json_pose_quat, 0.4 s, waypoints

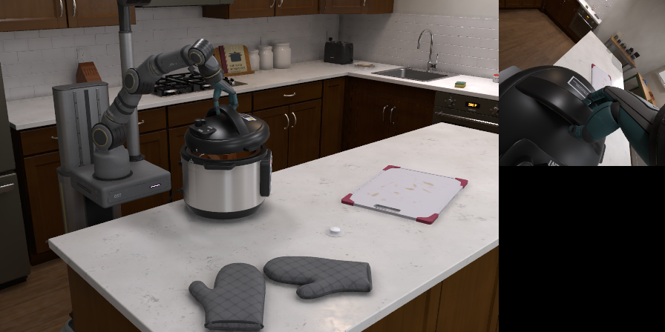R 490 201 338, -3 -12 -99, 18 97 -13, 23, tips 12 21 104, 19 58 104, 4 56 104. Base. Camera 1876 -872 753, -72 61 -33, 65 76 0
{"arm": {"position": [0.490, 0.201, 0.338], "rotation": [0.010, -0.093, -0.994, 0.063], "gripper": 0.023, "thumb": [0.012, 0.021, 0.104], "index": [0.019, 0.058, 0.104], "middle": [0.004, 0.056, 0.104]}, "base": [0.000, 0.000, 0.000]}

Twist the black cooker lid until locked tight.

{"arm": {"position": [0.490, 0.199, 0.340], "rotation": [0.010, -0.094, -0.994, 0.062], "gripper": 0.008, "thumb": [0.015, 0.040, 0.098], "index": [0.018, 0.046, 0.101], "middle": [0.004, 0.055, 0.104]}}
